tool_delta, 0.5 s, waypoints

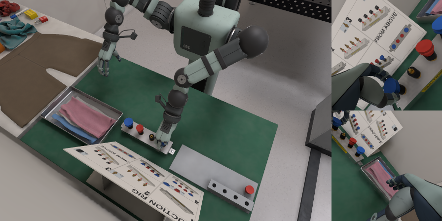R -236 626 609, 1 100 1, -50 1 -87, 81, tips 12 -11 103, 18 88 105, 4 90 105, -11 90 102. L -16 726 306, 2 100 -2, 49 1 87, 30, tips 13 -16 105, 20 -59 106, 5 -59 105, -9 -36 47. Base. Camera 802, -1 85 52, 100 1 0

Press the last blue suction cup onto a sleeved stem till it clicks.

R500500500t500500500i500501499m500500500r500500500 L500500501500500500503t500502499i500498500m500499500r500501501 B500500500
